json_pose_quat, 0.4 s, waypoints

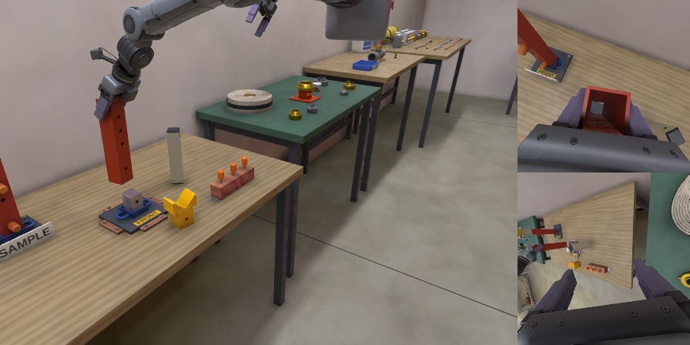R 422 -228 480, 31 53 -79, -10 -81 -58, 94. L 623 473 313, 58 -4 -81, -11 -99 -3, 54. Base. Camera -74 1306 629, 26 -85 -45, -95 -30 1
{"right": {"position": [0.422, -0.228, 0.480], "rotation": [0.296, -0.941, 0.097, -0.134], "gripper": 0.094}, "left": {"position": [0.623, 0.473, 0.313], "rotation": [0.001, 0.950, -0.059, 0.306], "gripper": 0.054}, "base": [0.000, 0.000, 0.000]}

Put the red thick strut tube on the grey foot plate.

{"right": {"position": [0.421, -0.228, 0.481], "rotation": [0.293, -0.942, 0.095, -0.133]}, "left": {"position": [0.579, 0.502, 0.315], "rotation": [0.046, 0.943, -0.142, 0.298], "gripper": 0.044}}
